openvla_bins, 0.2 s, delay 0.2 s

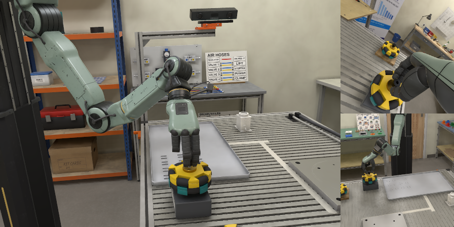R 55 125 795, 5 95 31, 3 30 -95, 22, tips 19 35 149, 30 75 150, 8 77 150, -13 52 67. Base. Camera 517, -4 -95 -30

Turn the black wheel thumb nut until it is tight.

127 128 128 125 65 108 59 128 128 128 128 129 128 128 128 128 128 126 134 128 128 128
